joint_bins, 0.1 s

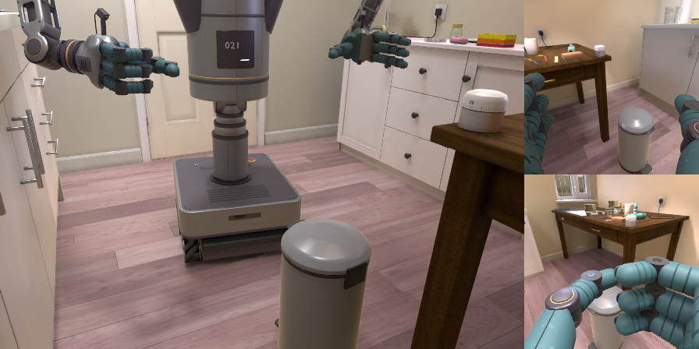R joints 53 66 14 87 58 67 -67, 709 -274 885, 48 87 -9, 88 -48 0, 0, tips 0 -2 231, 37 18 173, 0 20 174, -37 18 173. L joints 82 58 9 128 -92 -72 63, 480 394 899, 94 -32 -7, -32 -95 -4, 202, tips 0 120 232, 37 -117 234, 0 -117 234, -37 -117 234. Torso joints 129. Camera 1680 -299 1014, -89 24 -39, 26 97 2

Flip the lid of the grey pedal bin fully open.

125 127 128 133 127 117 118 0 128 128 128 128 128 128 128 128 128 128 128 128 128 128 128 128 128 128 128 255 128 128 128 128 128 128 128 128 128 128 128 128 128
